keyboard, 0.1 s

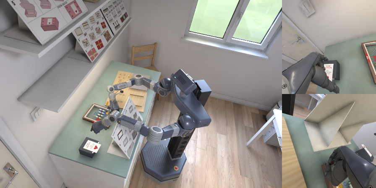R -103 1396 1128, 1 100 -4, 42 -4 -91, 1, tips 18 34 106, 19 55 108, 7 44 64, -10 42 58, -22 41 52. L -208 1221 811, -4 99 13, 98 2 17, 64, tips 15 7 125, 15 -101 125, 6 -44 74, -9 -40 66, -21 -40 60. Base. Camera 1422, 7 70 71, 100 -9 0

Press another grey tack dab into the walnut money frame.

R> x1 thumb 0 -2 0 index 0 2 0 L> x1
